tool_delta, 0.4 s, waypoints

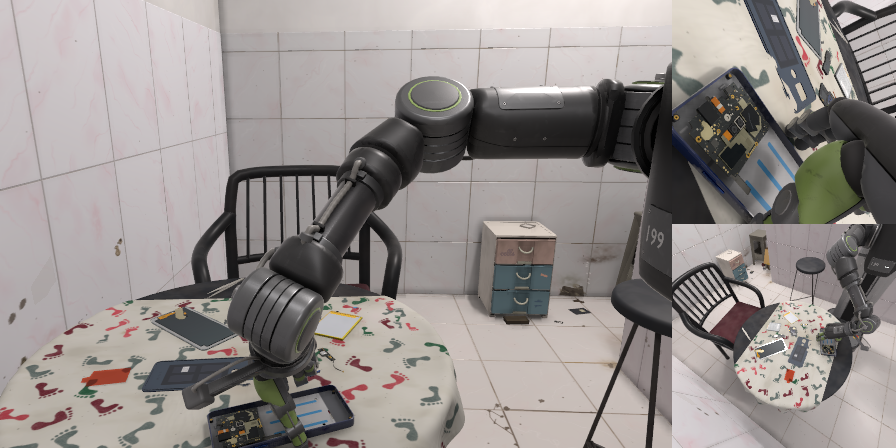R -64 368 504, 24 97 9, -37 0 93, 83, tips 16 -2 114, 25 100 110, 7 102 115, -12 46 63, -26 43 57. Camera 383, 0 26 97, 100 1 0

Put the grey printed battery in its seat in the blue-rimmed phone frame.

R496500487t500501500i500500500m500500500r500500500l500500500
